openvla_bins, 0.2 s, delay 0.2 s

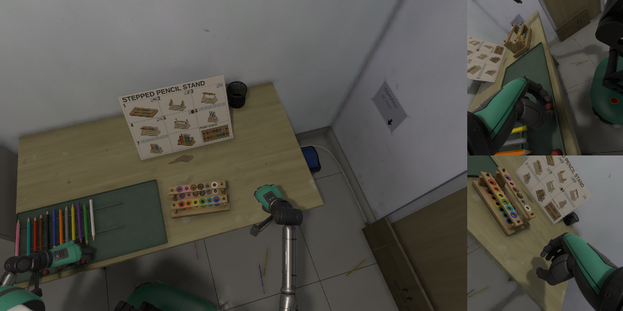R 108 172 1071, 9 38 92, -50 -78 37, 24, tips 15 27 124, 21 66 125, 4 66 126, -13 67 122, -28 69 110. L -553 385 1103, -1 44 90, -89 41 -21, 17, tips 15 -32 124, 23 -64 125, 6 -64 125, -10 -40 65, -21 -39 59. Base. Camera 1937, 1 -44 -90

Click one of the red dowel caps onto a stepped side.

128 128 128 128 128 128 64 128 128 128 128 128 128 128 128 128 128 128 128 128 128 128 128 128 128 128 128 128 53 128 125 128 128 130 128 128 130 128 128 128 128 128 128 128 128 128 128
